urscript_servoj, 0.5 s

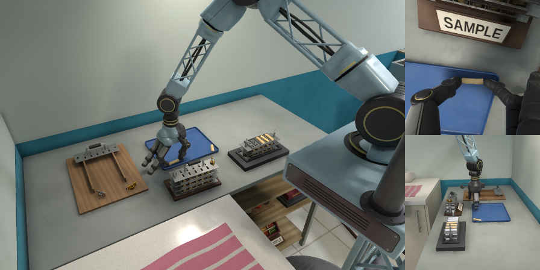R joints -15 54 16 100 -27 30 -41, 657 306 847, 0 0 -100, 0 100 0, 48, tips 0 -36 176, 30 122 159, 0 35 178, -30 119 162. Torso joints 608. Base. Camera -162 745 1590, 67 -49 -56, -58 -82 1
servoj([-0.2683, 0.9448, 0.2753, 1.7490, -0.4668, 0.5161, -0.7242])
rq_move(175)
set_thumb([0.000, -0.036, 0.176])
set_index([0.030, 0.122, 0.159])
set_middle([0.000, 0.035, 0.178])
set_ring([-0.030, 0.119, 0.162])
set_torso([0.608])
set_base([0.000, 0.000, 0.0000])

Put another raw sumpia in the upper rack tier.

servoj([-0.2621, 0.9205, 0.2818, 1.7612, -0.4598, 0.5298, -0.7254])
rq_move(182)
set_thumb([0.000, -0.035, 0.176])
set_index([0.030, 0.121, 0.159])
set_middle([0.000, 0.032, 0.178])
set_ring([-0.030, 0.122, 0.160])
set_base([0.000, 0.000, 0.0002])
